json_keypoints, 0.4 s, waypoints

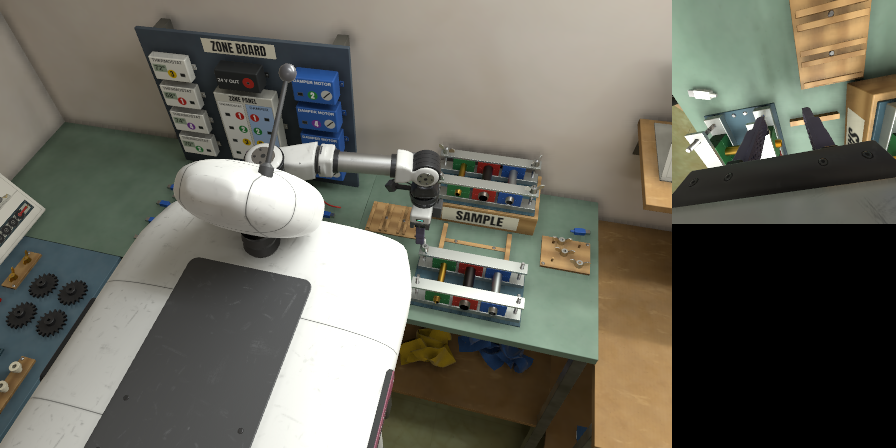R 637 -159 937, 0 0 -100, 100 3 0, 50. Base. Camera -246 -286 2034, 60 24 -76, 29 -95 -8
{"arm": {"points": [637.4, -159.5, 1056.8, 602.0, -160.6, 936.8, 672.3, -158.4, 936.7]}, "base": [0.0, 0.0, 0.000]}

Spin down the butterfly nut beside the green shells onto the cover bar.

{"arm": {"points": [619.9, -201.6, 1056.6, 584.8, -199.5, 936.7, 654.7, -204.2, 936.6]}, "base": [0.1, 0.0, 0.000]}
